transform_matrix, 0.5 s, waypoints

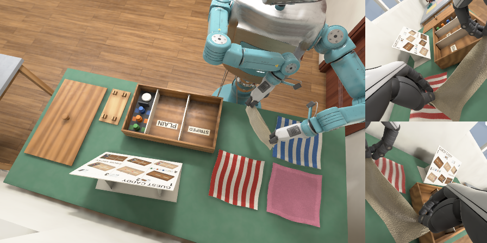R 378 74 222, 2 -1 -100, 86 -51 3, 0, tips 16 45 122, 21 57 125, 5 56 124. L 498 214 222, 1 -3 -100, -64 77 -3, 0, tips 19 -45 122, 21 -59 126, 5 -53 123. Base. Camera 884 1 1063, -32 -20 -93, -45 89 -4
right matrix: 0.506 0.862 0.023 0.378 0.862 -0.506 -0.015 0.074 -0.001 0.027 -1.000 0.222; gripper: 0.000; thumb: 0.016 0.045 0.122; index: 0.021 0.057 0.125; middle: 0.005 0.056 0.124
left matrix: -0.767 -0.642 0.011 0.498 -0.642 0.766 -0.026 0.214 0.008 -0.027 -1.000 0.222; gripper: 0.000; thumb: 0.019 -0.045 0.122; index: 0.021 -0.059 0.126; middle: 0.005 -0.053 0.123
base: 0.000 0.000 0.000

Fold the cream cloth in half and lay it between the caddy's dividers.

right matrix: 0.507 0.862 0.022 0.379 0.862 -0.506 -0.014 0.073 -0.001 0.026 -1.000 0.222; thumb: 0.019 0.066 0.111; index: 0.020 0.040 0.117; middle: 0.005 0.050 0.121
left matrix: -0.767 -0.642 0.011 0.498 -0.642 0.766 -0.025 0.213 0.008 -0.026 -1.000 0.222; thumb: 0.019 -0.068 0.110; index: 0.020 -0.040 0.117; middle: 0.005 -0.049 0.121
base: 0.035 -0.013 -0.281
